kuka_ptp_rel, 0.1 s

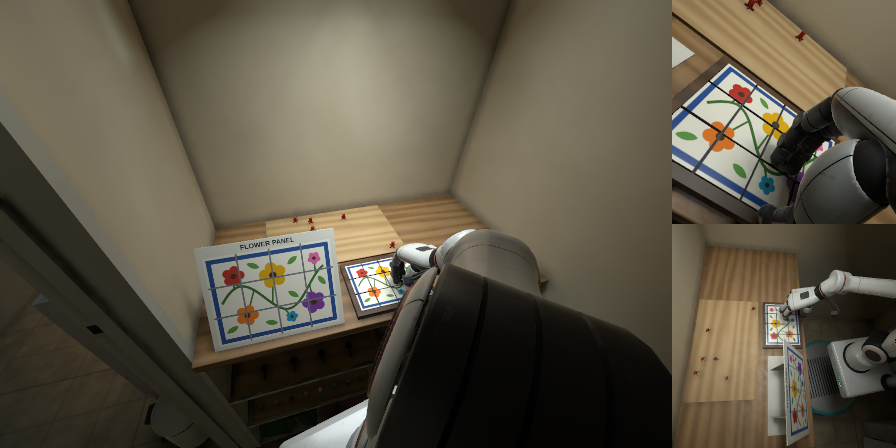R joints 54 -13 140 37 41 -92, 376 -250 907, 0 -1 -100, 99 -14 0, 46, tips 21 33 177, 34 100 178, 9 100 178, -14 57 94, -30 56 84. Torso joints 438. Base. Camera 20 122 1517, 72 -30 -62, -39 -92 0

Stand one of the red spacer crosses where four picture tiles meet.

PTP_REL {A1 -0.01, A2 -0.94, A3 -0.76, A4 -1.99, A5 1.40, A6 1.62}
GRIP(46.1)
